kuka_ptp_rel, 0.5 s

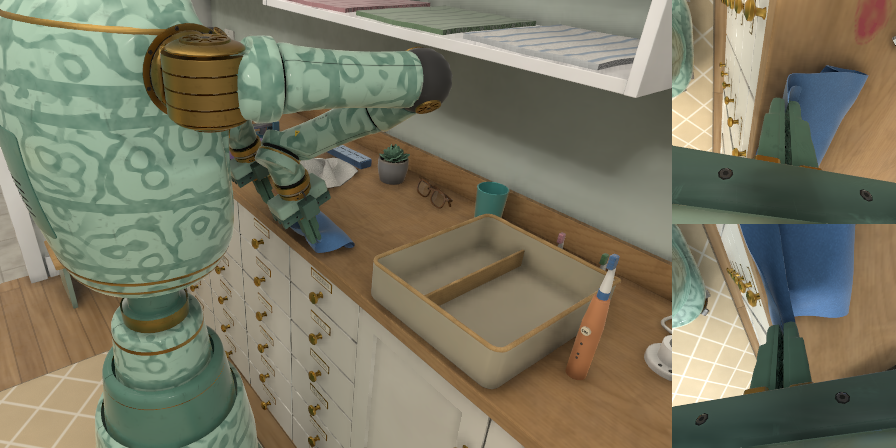R joints 95 14 -133 131 -164 86 19, 310 -90 53, 35 0 -94, 94 -1 35, 3. L joints 80 30 -119 133 66 -99 54, 317 114 54, 34 0 -94, 94 -2 34, 2. Torso joints 385. Base. Camera -200 -851 600, 52 70 -49, 81 -58 3

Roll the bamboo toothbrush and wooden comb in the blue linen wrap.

R: PTP_REL {A1 1.84, A2 -6.68, A3 -7.03, A4 -2.73, A5 0.24, A6 -6.79, A7 10.31}
R: GRIP(1.6)
L: PTP_REL {A1 -3.82, A2 -0.73, A3 -2.19, A4 -2.07, A5 -6.21, A6 -0.16, A7 1.86}
L: GRIP(0.0)
